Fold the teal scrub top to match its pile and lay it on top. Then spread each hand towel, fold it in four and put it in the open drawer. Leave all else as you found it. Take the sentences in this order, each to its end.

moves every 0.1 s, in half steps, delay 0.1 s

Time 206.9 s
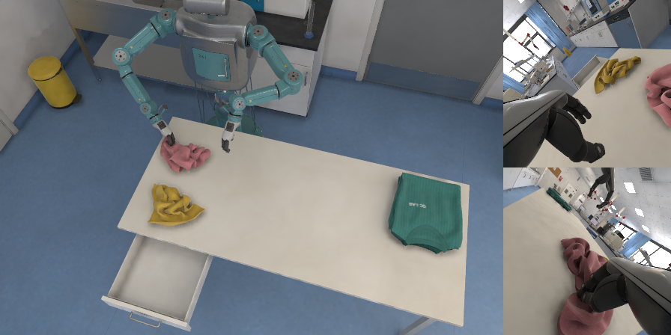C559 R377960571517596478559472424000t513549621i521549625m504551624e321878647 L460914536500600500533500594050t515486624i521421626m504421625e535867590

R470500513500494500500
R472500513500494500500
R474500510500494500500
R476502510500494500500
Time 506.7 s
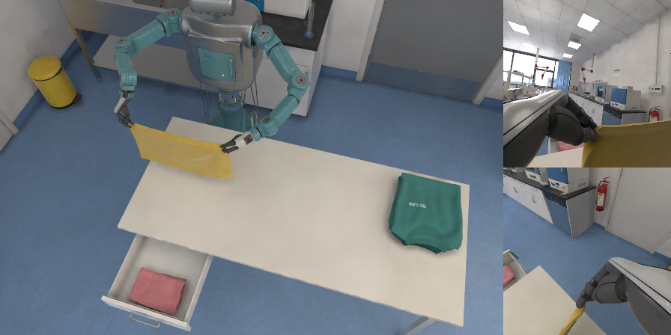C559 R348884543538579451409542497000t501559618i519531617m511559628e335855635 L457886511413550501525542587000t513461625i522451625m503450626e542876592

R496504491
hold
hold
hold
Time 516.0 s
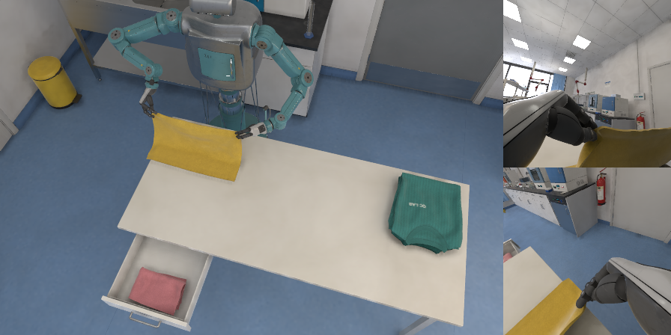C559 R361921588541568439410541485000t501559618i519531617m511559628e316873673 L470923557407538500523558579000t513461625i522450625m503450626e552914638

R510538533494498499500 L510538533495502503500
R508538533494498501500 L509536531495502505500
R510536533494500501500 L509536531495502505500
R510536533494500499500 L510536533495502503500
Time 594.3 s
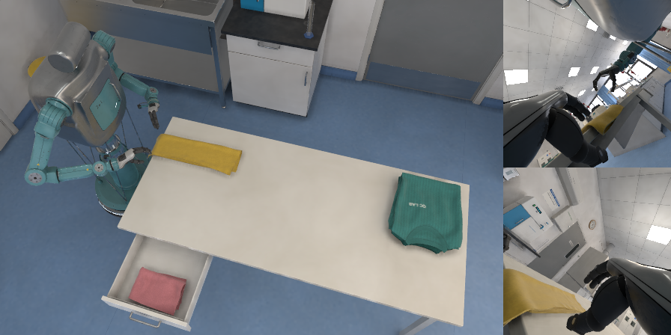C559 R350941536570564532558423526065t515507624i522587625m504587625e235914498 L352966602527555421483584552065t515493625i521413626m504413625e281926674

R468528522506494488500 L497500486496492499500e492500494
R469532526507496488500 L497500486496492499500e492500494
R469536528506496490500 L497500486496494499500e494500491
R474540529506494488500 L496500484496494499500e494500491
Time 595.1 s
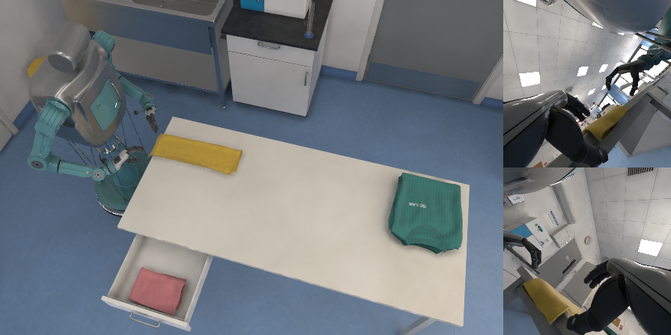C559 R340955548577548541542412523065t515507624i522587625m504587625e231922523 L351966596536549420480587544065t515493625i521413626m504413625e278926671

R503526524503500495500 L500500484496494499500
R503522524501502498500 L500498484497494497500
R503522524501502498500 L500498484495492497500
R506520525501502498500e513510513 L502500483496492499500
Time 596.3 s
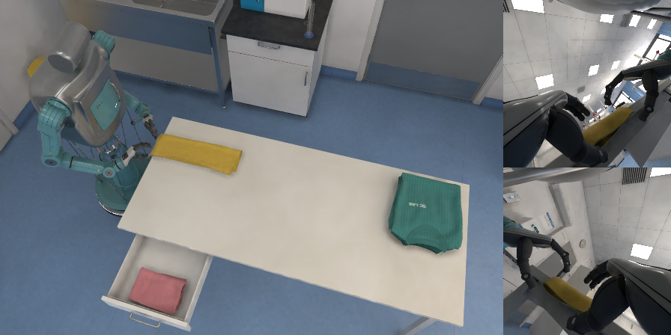C559 R345965561582541540537409518065t515507624i522587625m504587625e241928530 L352965586548541422479591535065t515493625i521413626m504413625e275928658

hold
hold
R513500501499506502500t500497500i500503500m500503500 L511504493503494503500t500503500i500497500m500497500
R525502500497512507500 L519506485507488504500
R533502501496516509500m500502500 L528504479507484504500e500502482
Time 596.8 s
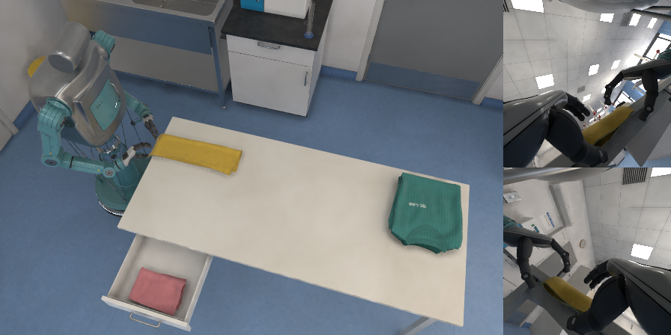C559 R347965561583542537538409517068t515505624i522588625m504589625e241928532 L354966585550542424476591535068t515495625i521411626m504411625e275928656

R539500501496518509500 L532504478507482504500e505502487
R541500501497518507500 L534502478505482505500e509504488
R541502499499516506500 L534502480505484505500e511506487
R536502498499514504500 L533500482505488503500e514506491
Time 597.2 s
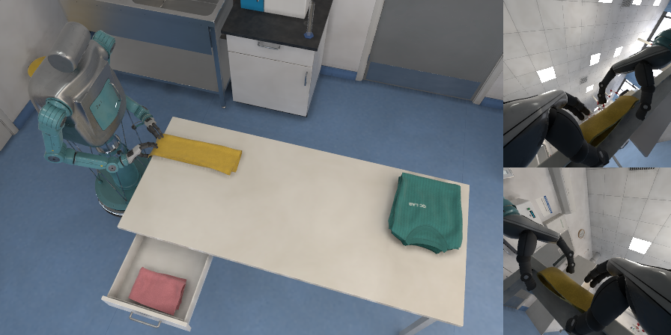C559 R355966561584548526546412514071t515504624i522589625m504590625e244929538 L361967581557547433469588536071t515496625i521410626m504410625e277928653

R533498499497510505500 L529498483505490503500e515506493
R525496500499508504500 L522494487503492503500e512504497
R518494500499506504500 L515490493503494503500e505502503
R510490500499504504500 L507488496503498503500
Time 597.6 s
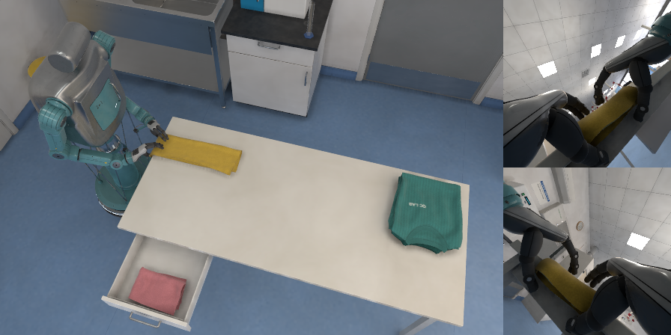C559 R361966560584551520549414511071t515504624i522589625m504590625e247930542 L366966578560551438464586536071t515496625i521410626m504410625e279929652

R502490501499500504500 L501488498503500503500
R496492501 L496488499502500501500
R492494502 L492492502
R486494503 L489494505500502500500t500499499
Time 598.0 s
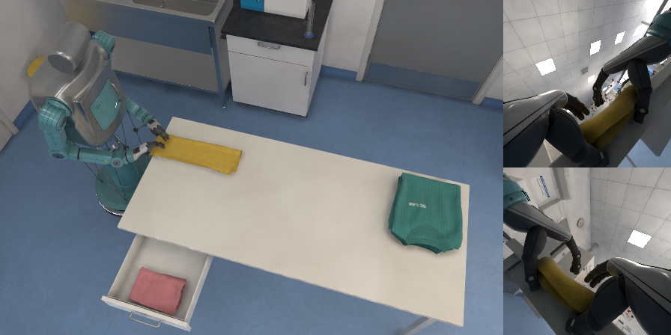C559 R361964560583553519551415512071t515504624i522589625m504590625e246929541 L366964578560553440463585538072t515497625i521410626m504410625e278929654

R485494506500496500500 L485494506500504500500
R485494506 L484492504500504500500e489494507
R486492503500494500500 L486492503500504500500e488494503
R490486502 L490488502500504500500
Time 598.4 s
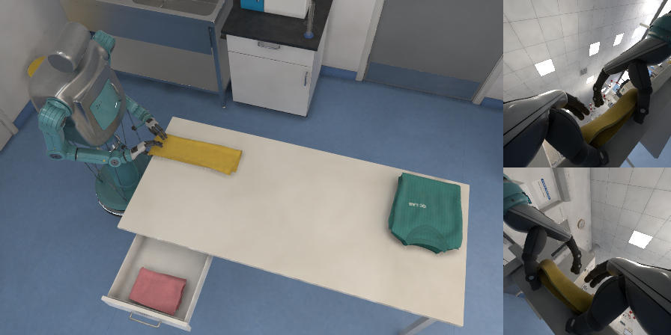C559 R358962561582553521551415513071t515504624i522589625m504590625e243928539 L363962578558553438463585539071t516496624i521410626m504410625e275928656

R492484502500496500500 L492484502500506500500t500500501
R497480503 L496482501
R498482500500498500500 L498480500
R500482500 L500482500
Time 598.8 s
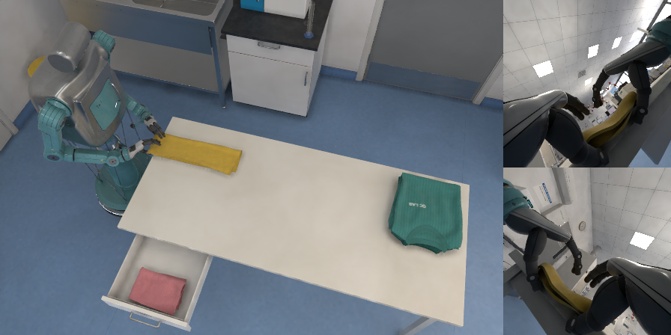C559 R357959562582553523551415514071t515504624i522589625m504590625e241928537 L362959579556553437465585540071t516496625i521410626m504410625e275927659

R500486500 L500486500
R500492500
hold
hold
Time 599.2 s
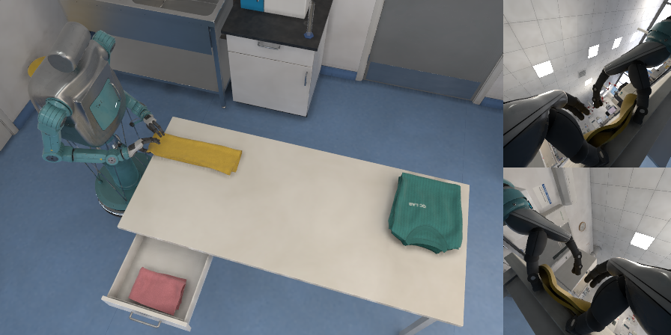C559 R357957562582553523551415514071t515504624i522589625m504590625e240927536 L362957579556553437465585540071t516496625i521410626m504410625e275927660

Rt500503500i499497500m500497500 L500498500t500499500i500502500m500503500
R500498500t500505500i499495500m500495500 Lt500497500i500504500m500505500
Rt500505500i500495500m500495500 Lm500505500
Rt500505500i500495500m500495500 Lt499497500i500504500m500505500
Rt500504500i500495500m500495500 Lt499497500i500504500m500505500
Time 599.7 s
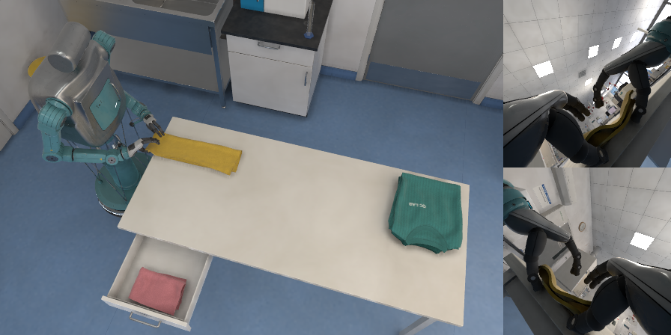C559 R357956562582553523551415514063t515508624i521585625m504586625e240927536 L362956579556553437465585540065t516494625i521413626m504414625e275927660

Rt500504500i500495500m500495500 Lt500497500i500504500m500505500
Rt500504500i500495500m500495500 Lt500497500i500504500m500505500
Rt500504500i500495500m500495500 Lt500497500i500505500m500505500
Rt500504500i500495500m500495500 Lt500497500i500505500m500505500
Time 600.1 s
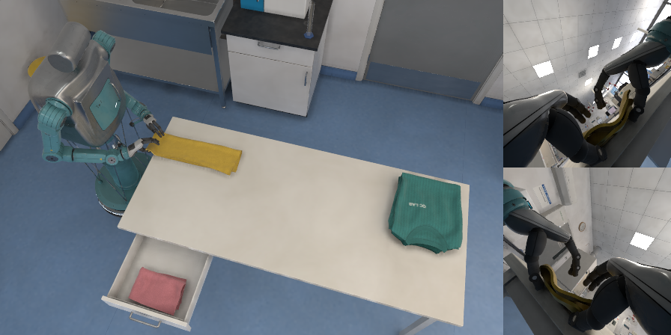C559 R357956562582553523551415514052t515512624i521579625m504580625e240927536 L362956579556553437465585540057t515491625i521418626m504420625e275927660

Rt500504500i500495500m500495500 Lt500496500i500505500m500505500
Rt500504500i500495500m500495500 Lt500496500i500506500m500505500
Rt500504500i500495500m500495500 Lt500496500i500506500m500505500
Rt500505500i500495500m500495500 Lt500496500i500506500m500505500
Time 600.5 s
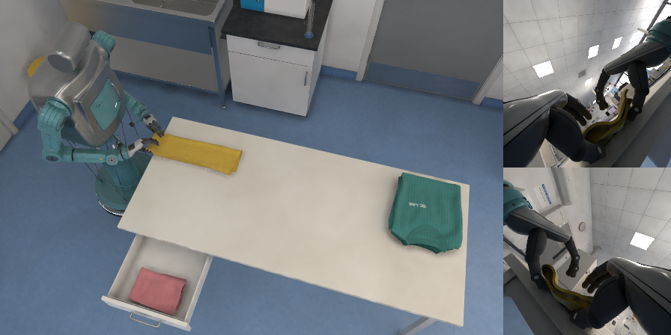C559 R357956562582553523551415514041t515516625i521572625m504573625e240927536 L362956579556553437465585540045t515487625i521426626m504427625e275927660

Rt500505500i500495500m500495500 Lt500495500i500506500m500505500
Rt499506500i500495500m500495500 Lt500495500i500506500m500505500
Rt499506500i500495500m500495500 Lt500494500i500506500m500505500
Rt499507500i500495500m500495500 Lt500493500i500506500m500505500
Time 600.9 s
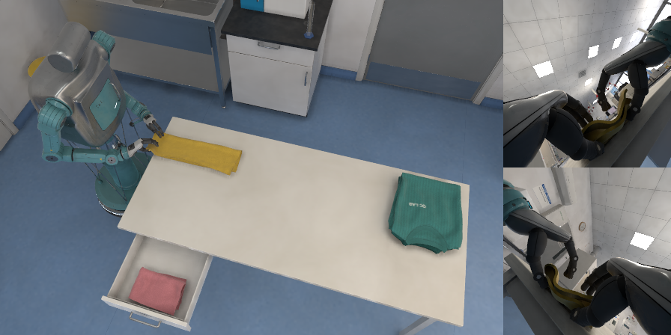C559 R357956562582553523551415514033t516518625i521566625m504566625e240927536 L362956579556553437465585540035t516483625i521433626m504433625e275927660

Rt499508499i500495500m500495500 Lt500493500i500506500m500505500
Rt499509499i500495500m500495500 Lt499492499i500506500m500505500
Rt499510499i500495500m500495500 L502498500t499491499i500506500m500505500
Ri500494500m500495500 Lt499490499i500506500m500505500
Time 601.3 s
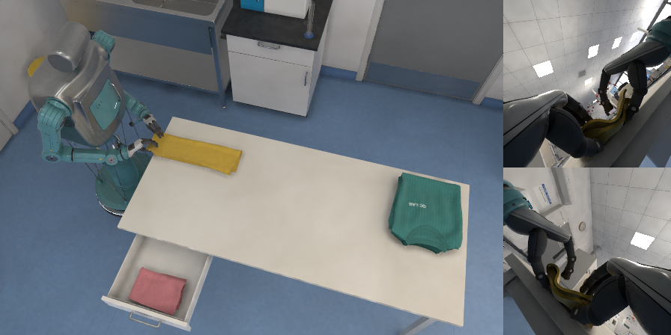C559 R357956562582553523551415514020t515525625i521560626m504560625e240927536 L361956579556553437464585540024t516479625i521440626m504440625e275927660

Rt500505500i500494500m500495500 Lt500493500i500507500m500505500
Rt500505500i500494500m500495500 Lt500495500i500507500m500505500
Rt500505500i500494500m500495500 Lt500495500i500507499m500505500
Rt500506500i500494499m500494500 Lt500494500i500507498m500506500
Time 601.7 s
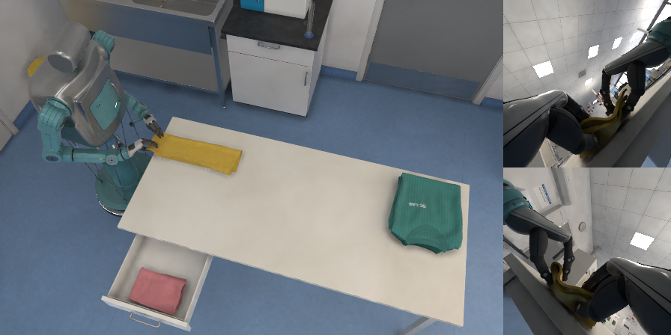C559 R357956562582553523551415514007t515531625i521553626m504554626e240927536 L362956579556553437465585540008t515470625i521447626m504446626e275927660

Rt500506500i500494499m500494500 Lt500493500m500506500
Rt500508499m500494499 Lt500496499i500502499m500504499
Rt501511497i499492497m500496497 Lt501483495i498512496m500506497
Rt502526491i498484493m501491494 Lt503470488i497520491m501510494
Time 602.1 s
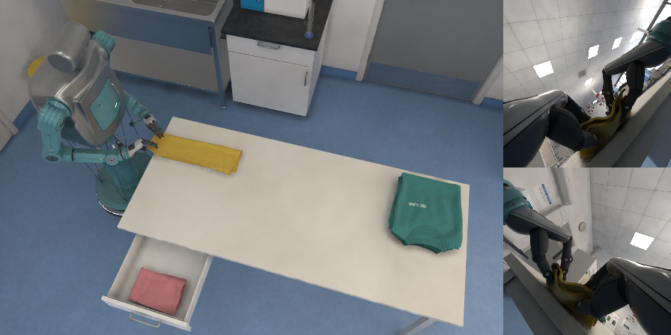C559 R357956562582553523551415514004t515531626i521550625m504551627e240927536 L362956579556553437465585540004t515469625i521450625m504450626e275927660

Rt504537483i497477488m501486492 Lt504461481i497525486m501512492
Rt505539481i497476487m501485492 Lt505462482i497526486m501512493
R498502500 L500502502
R498502499 L499504502
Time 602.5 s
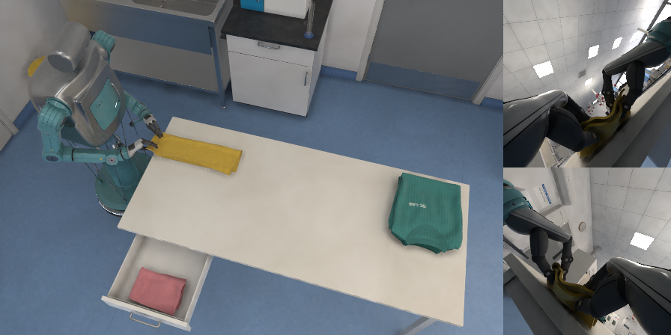C559 R357956562582553523551415514002t515533625i521549625m503552627e240927536 L362956579556553437465585540001t516467625i522450626m506451625e275927660

R496504499 L497504503
R496504499500498500500t505538482 L497504503500502500500
L499504502
R498502499 L499504502
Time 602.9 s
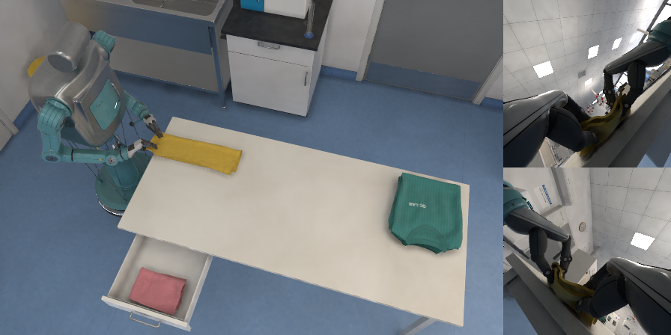C559 R356957562582553524551415515002t515533625i521549625m502552627e240927536 L361957579556553436465585540001t516467625i522450626m506451625e274927660

R496504499t505539482 L499504502
R496506499500498500500 L497504503
R498504499 L497502503500502500500
R498504499m503484491 L499504502
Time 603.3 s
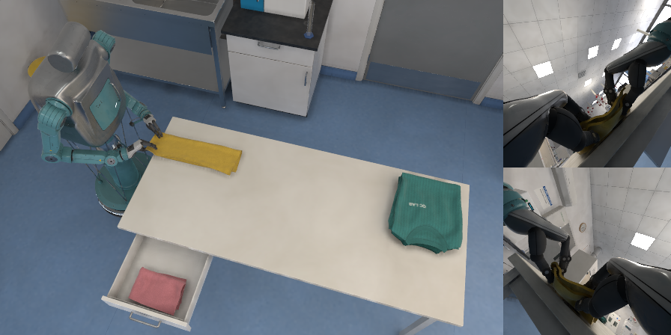C559 R355958561581553525551415515002t515534625i521549625m502552627e240927535 L361958580555553436465585540001t516467625i522450626m506451625e274927661

R496504499 L499504502
R496504499500498500500 L499504502
L497502503500502500500
R498502499 L497502503
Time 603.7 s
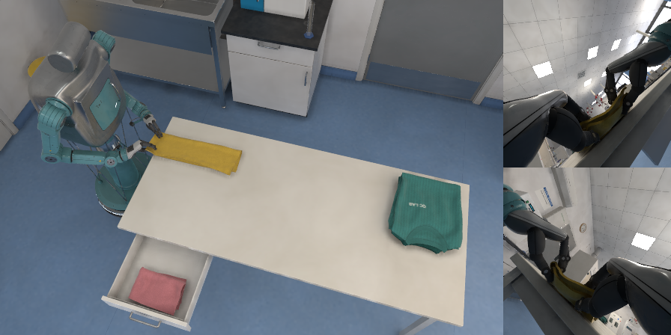C559 R355959561581553525550415515002t515534625i521549625m503552627e240927534 L360959581555553435466585540001t516467625i522450626m506451625e275927661

R496504499 L499504502
R496504499 L499504502
R498504499500498500500 L499504502
R498504499 L497504505500502500500
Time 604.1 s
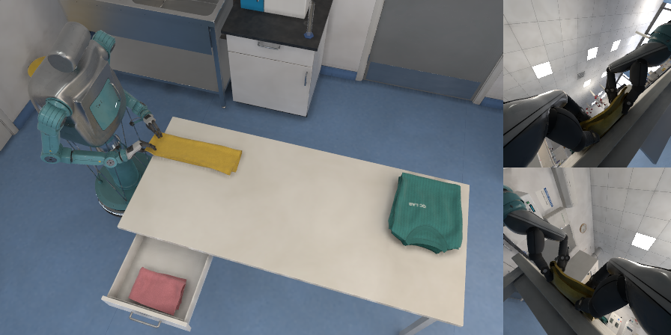C559 R354959561581553525550415515002t515534625i521549625m503552627e239927534 L360959581555553435466585540001t516467625i522450626m506451625e275927661

R496504499
R496504499 L499504504
R495504497 L499504502
R495504497499498502500 L499504504
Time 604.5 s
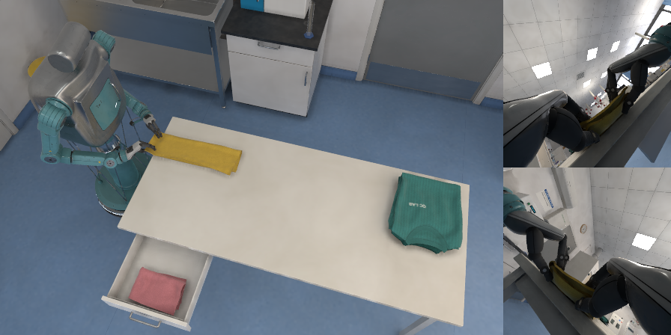C559 R353960561581552526550415516002t515534625i521549625m503552627e239927534 L359960581554553434466585541001t516467625i522450626m506451625e275927662

L499502504500502500500
R500500498500498500500
hold
R497500497 L500498502
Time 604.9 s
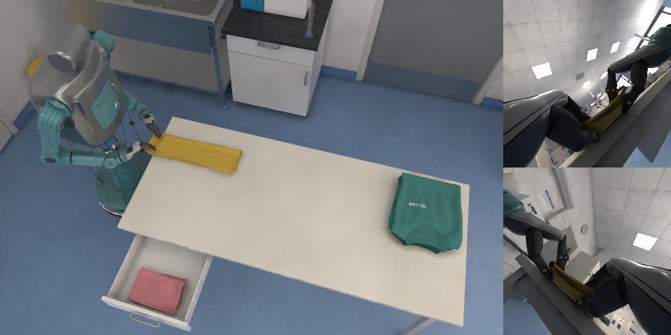C559 R353960561581553527550415516002t515534625i521550625m503552627e239927533 L359960582553552434467585541001t516467625i522450626m506451625e275927662

R497500497
hold
hold
R501490498499498504500 L502490501504502501500
R505480497497498507500 L504480501507502503500
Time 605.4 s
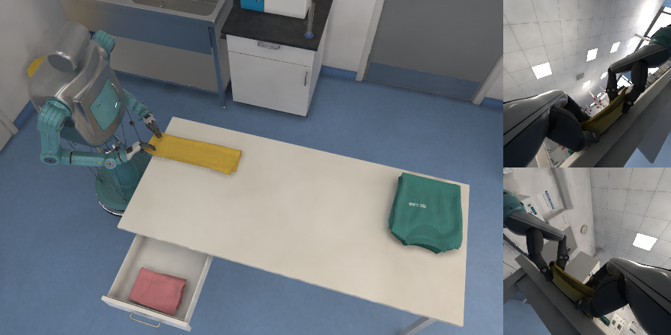C559 R353960561581553527550415516002t515534625i521550625m503552627e239927532 L359960582553553434467585541001t516467625i522450626m506451625e275927662

R508474498496498507500 L508474498507502504500
R508474498496498507500 L510474498505502505500
R509474496497498507500 L510474498505502505500
R511474495497498507500 L510476498507502504500
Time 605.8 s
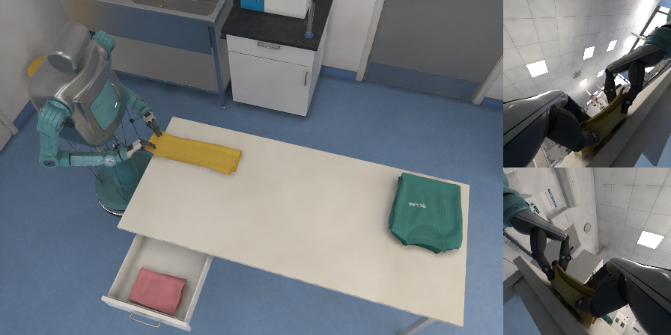C559 R354955561577558527554418519002t515534625i521550625m503552627e239926525 L361955581550557435465582545001t516467625i522450626m506451625e279927669

R514476497497498507500 L514478497507502504500
R516478496497498507500 L516478496507502504500
R517478494497498507500 L517478494505502505500
R517480494497498507500 L515480494505502505500
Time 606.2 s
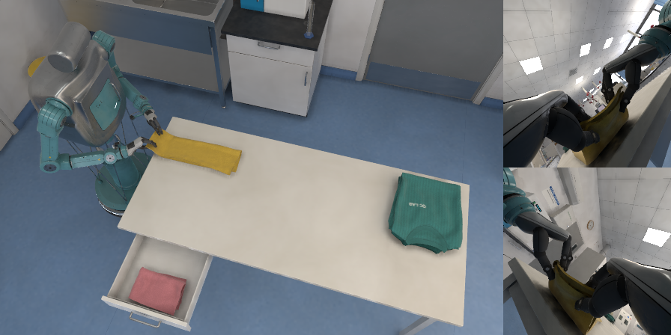C559 R357951560574561527558421521002t515534625i521549625m503552627e241926519 L363951580548562437463579549001t516467625i522450626m506451625e286927675

R509486496 L510486498
hold
hold
hold
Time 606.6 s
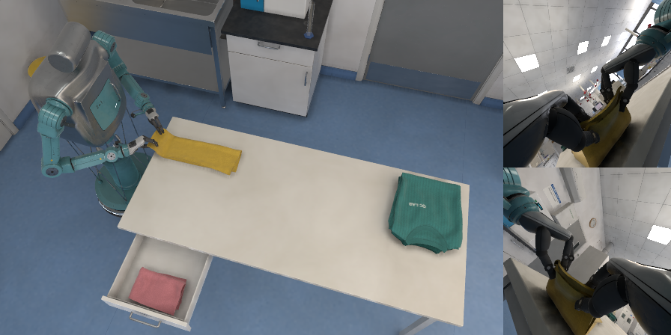C559 R359948560572564527560423523002t515534625i521549625m503552627e245926514 L365948579546564438461577551001t516467625i522450626m506451625e293927680

R502502500500500502500
hold
hold
hold
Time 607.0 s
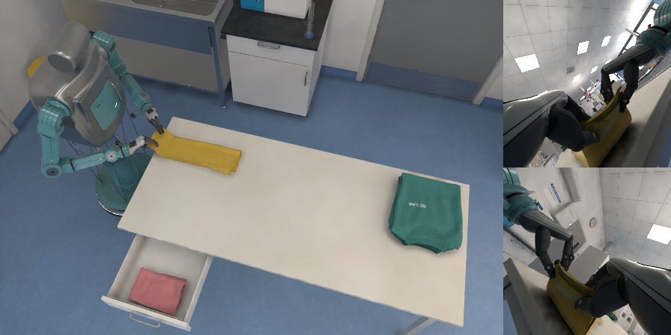C559 R359948560571564527560423522002t515534625i521549625m503552627e245926514 L365948580546564438462577551001t516467625i522450626m506451625e293927680

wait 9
L502498500
hold
hold
L498500500
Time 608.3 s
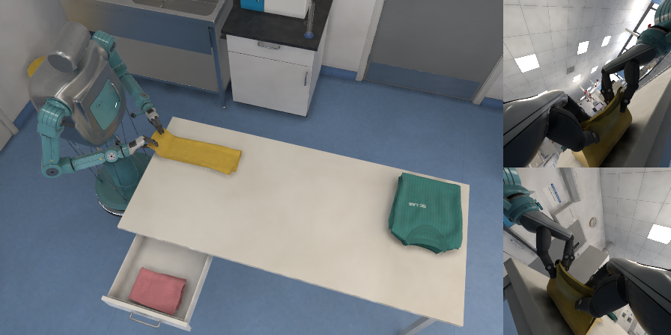C559 R359948560571564527560423522002t515534625i521549625m503552627e245926514 L365948579546564438462577551001t516467625i522450626m506451625e294927680

hold
hold
hold
L500500500500502500500
hold
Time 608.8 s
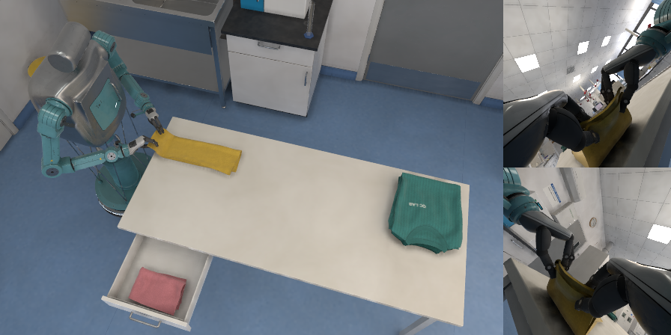C559 R359948560571564527560423522002t515534625i521549625m503552627e245926514 L365948579546564438462577551001t516467625i522450626m506451625e294927680

hold
L498500500
hold
hold
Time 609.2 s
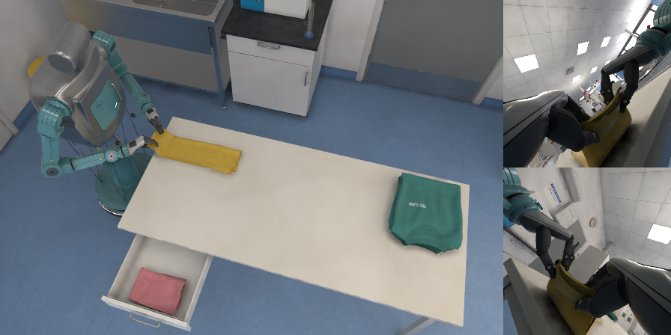C559 R359948560571564527560423522002t515534625i521549625m503552627e245926514 L365948579545564438462577551001t516467625i522450626m506451625e294926680

L500502500
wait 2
L500500502
hold
L502500501
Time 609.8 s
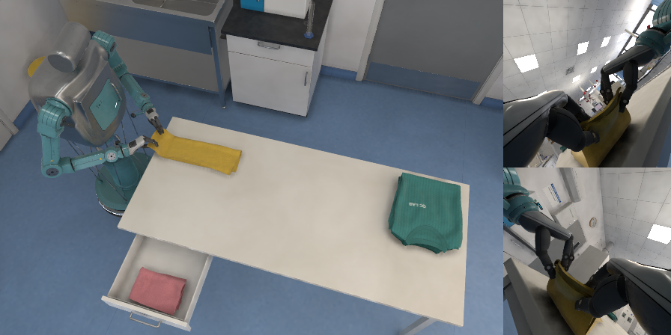C559 R359948560571564527560423522002t515534625i521549625m503552627e245926514 L365948579545564438462577551001t516467625i522450626m506451625e294927680

hold
L500500502502498500500
hold
L500500500
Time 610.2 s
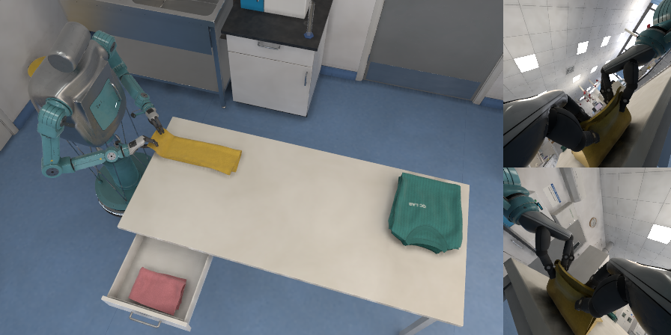C559 R359948560571564527560423522002t515534625i521549625m503552627e245926514 L365948580546564439462577552001t516467625i522450626m506451625e294927680

hold
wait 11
L500498500498502500500
L498496499
hold
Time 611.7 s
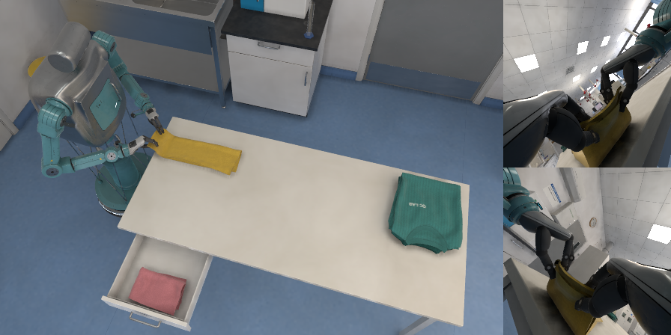C559 R359948560571564527560423522002t515534625i521549625m503552627e245926514 L365948579545564438462577551001t516467625i522450626m506451625e294927680

L498498499500502500500
L497498497
L497496497500504498500
L495496497
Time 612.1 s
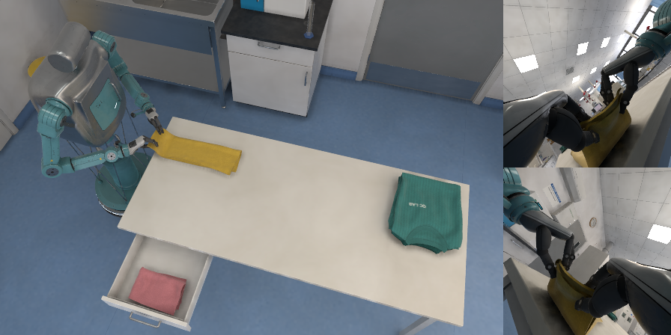C559 R359948560571564527560423522002t515534625i521549625m503552627e245926514 L364947579545564437463577552001t516467625i522450626m506451625e295926681

L495498497500504500500
L495498497e500502502
L497500497500502500500e498502499
L497500497500504502500e496504499
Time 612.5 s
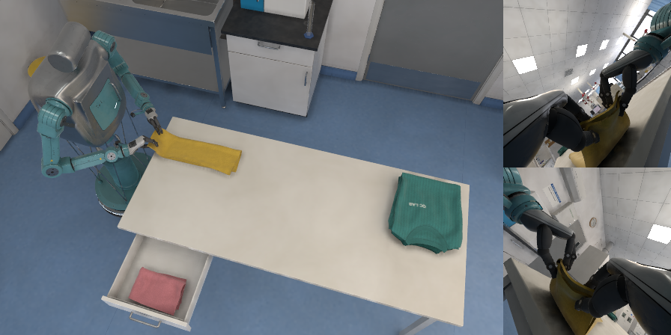C559 R359948560571564527560423522002t515534625i521549625m503552627e245926514 L363947578544563436464577552001t516467625i522450626m506451625e295926681

L498500499e502500500
L496502499503504503500e505500503
Le505500503
L498504499503502503500e505500503
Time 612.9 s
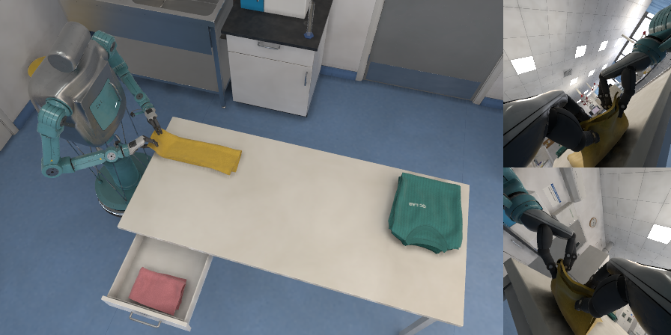C559 R359948560571564527560423522002t515534625i521549625m503552627e245926514 L363947578542564436465577554001t516467625i522450626m506451625e296926681

L500504500503500503500e504500501
L502504501502500501500e504500501
L502502501502500501500e502500501
L502502501502498501500e502500501
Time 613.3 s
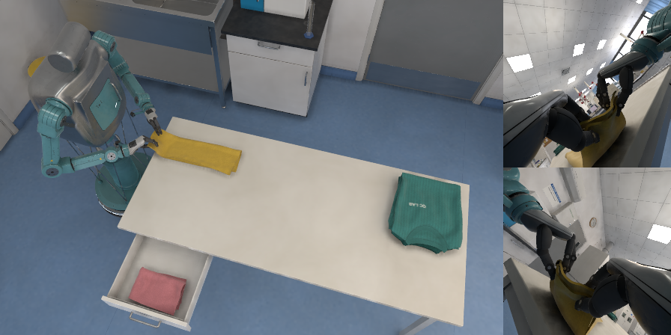C559 R359948560571564527560423522002t515534625i521549625m503552627e245926514 L363948578541566437464575555001t516467625i522450626m506451625e296926682

L503502503e503500503
L505500503502496500500e505500503
L507498503
L507498503500496500500
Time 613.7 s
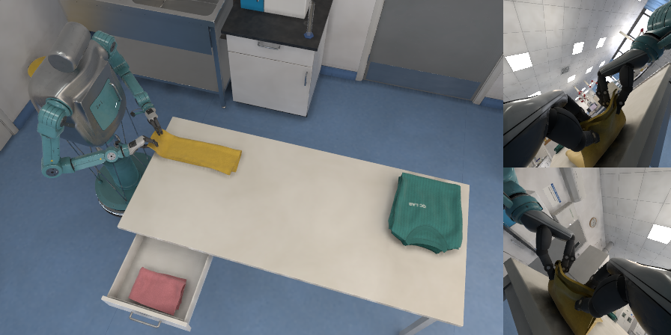C559 R359948560571564527560424522002t515534625i521549625m503552627e245926514 L363948578541567438463574556001t516467625i522450626m506451625e297926682

L505498503e502498500
L505498503500496500500e502498501
L505498503e505500503
L504498501500498500500e502500501
